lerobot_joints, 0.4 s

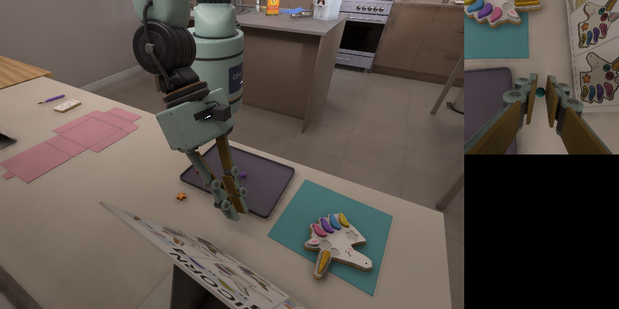R joints 63 49 116 -77 -23 30, 502 -650 66, 49 -11 -87, -24 -97 0, 15. Torso joints 224. Camera 677 -951 486, -40 67 -62, 86 51 0
{"j1.pos": 63.3, "j2.pos": 49.1, "j3.pos": 116.1, "j4.pos": -76.9, "j5.pos": -23.1, "j6.pos": 30.5, "grip.pos": 8, "t1.pos": 223.6}

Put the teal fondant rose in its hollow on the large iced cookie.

{"j1.pos": 57.1, "j2.pos": 49.6, "j3.pos": 109.9, "j4.pos": -90.4, "j5.pos": -22.6, "j6.pos": 45.2, "grip.pos": 5, "t1.pos": 223.5}
